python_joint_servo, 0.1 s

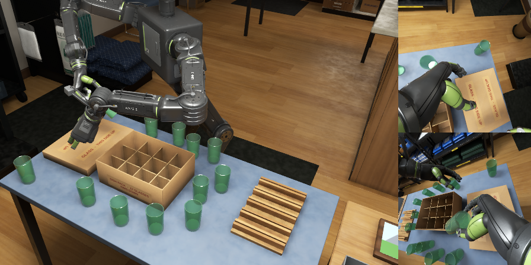R joints 110 29 -123 113 -64 15 -109, 396 70 243, -53 68 -50, 84 34 -43, 29, tips 14 16 124, 15 75 125, 7 45 63, -10 42 56, -22 42 51. L joints 74 65 -76 107 86 -60 92, 508 206 204, -10 -76 -64, -71 -39 58, 76, tips 15 -2 125, 24 -92 125, 7 -93 125, -10 -40 66, -21 -39 59. Torso joints 465. Base. Camera 693 1301 981, -43 -68 -60, -86 52 3
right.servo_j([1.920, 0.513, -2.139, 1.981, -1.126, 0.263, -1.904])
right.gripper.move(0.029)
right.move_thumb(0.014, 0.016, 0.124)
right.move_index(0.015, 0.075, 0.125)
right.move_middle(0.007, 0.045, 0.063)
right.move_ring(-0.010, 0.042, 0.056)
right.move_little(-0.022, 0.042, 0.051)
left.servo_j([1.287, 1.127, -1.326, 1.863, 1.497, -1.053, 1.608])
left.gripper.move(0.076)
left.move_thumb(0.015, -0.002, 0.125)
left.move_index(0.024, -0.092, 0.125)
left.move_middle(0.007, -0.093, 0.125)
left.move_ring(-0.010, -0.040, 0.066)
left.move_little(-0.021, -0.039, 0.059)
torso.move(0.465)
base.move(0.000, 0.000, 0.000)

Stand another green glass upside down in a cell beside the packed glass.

right.servo_j([1.998, 0.346, -2.161, 1.965, -1.248, 0.234, -1.925])
right.gripper.move(0.014)
right.move_thumb(0.017, 0.043, 0.118)
right.move_index(0.018, 0.050, 0.118)
right.move_middle(0.007, 0.045, 0.062)
right.move_ring(-0.011, 0.042, 0.056)
left.servo_j([1.316, 1.127, -1.357, 1.837, 1.381, -1.120, 1.543])
left.move_little(-0.022, -0.039, 0.060)
